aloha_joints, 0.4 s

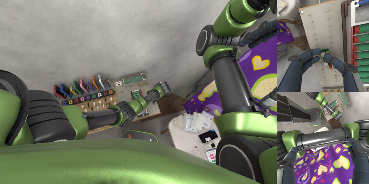R joints -3 76 129 -2 114 2, 269 -207 1622, 0 0 -100, 100 0 0, 126, tips 0 -75 146, 12 74 147, -12 74 147. L joints -41 22 53 -23 -103 -39, 448 -46 888, 2 -6 -100, -17 98 -6, 9, tips 0 12 144, 12 -14 146, -12 -15 146. Torso joints 832. Base. Head 10 66. Camera 89 10 1814, 40 7 -91, 17 -99 0
[-0.711, 0.378, 0.933, -0.404, -1.803, -0.680, 0.07, 0.000, 0.012, 0.144, 0.012, -0.014, 0.146, -0.012, -0.015, 0.146, -0.055, 1.327, 2.260, -0.039, 1.998, 0.026, 1.00, 0.000, -0.075, 0.146, 0.012, 0.074, 0.147, -0.012, 0.074, 0.147, 0.832, 0.000, 0.000, 0.000, 0.170, 1.149]

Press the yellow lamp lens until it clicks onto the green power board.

[-0.705, 0.388, 0.860, -0.392, -1.744, -0.667, 0.22, 0.000, 0.030, 0.150, 0.012, -0.014, 0.146, -0.012, -0.015, 0.147, -0.053, 1.326, 2.249, -0.038, 2.008, 0.025, 1.00, 0.000, -0.075, 0.146, 0.012, 0.074, 0.147, -0.012, 0.074, 0.147, 0.830, 0.000, 0.000, 0.000, 0.168, 1.147]
